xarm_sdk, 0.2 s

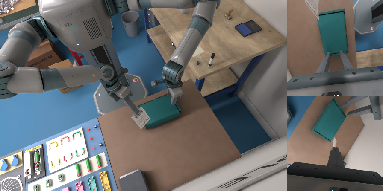R 589 88 208, 46 24 -85, 75 40 52, 0. L 571 293 142, 0 0 -100, -100 2 0, 40. Base. Camera 945 94 999, -47 7 -88, 36 92 -12
right.set_servo_cartesian([588.5, 88.5, 208.3, 148.7, 0.5, 117.7])
right.set_gripper_position(2)
left.set_servo_cartesian([570.7, 293.5, 141.5, 180.0, -0.2, -91.0])
left.set_gripper_position(263)
base.move(0.0, 0.0, 0.0)

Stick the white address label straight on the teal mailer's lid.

right.set_servo_cartesian([564.2, 120.8, 207.4, 150.1, -0.2, 134.7])
right.set_gripper_position(21)
left.set_servo_cartesian([570.9, 293.4, 141.0, 180.2, -0.1, -90.6])
left.set_gripper_position(237)
base.move(0.0, 0.1, 0.0)
